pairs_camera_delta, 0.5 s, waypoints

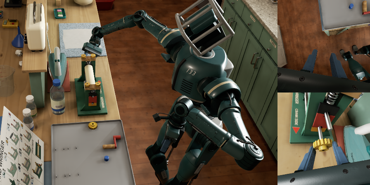R -307 -167 2215, -28 94 -19, -80 -34 -50, 43. L 105 221 1538, -33 79 52, 16 -50 85, 34. Base. Camera 2286, 9 -75 -65

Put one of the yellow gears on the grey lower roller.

R: position x=+2 y=+6 z=-5 rotation rx=-0.1 ry=-0.5 rz=-0.4 grip=-12 | L: position x=+0 y=+0 z=+0 | base forward=+0 left=+0 turn_left=+0.0
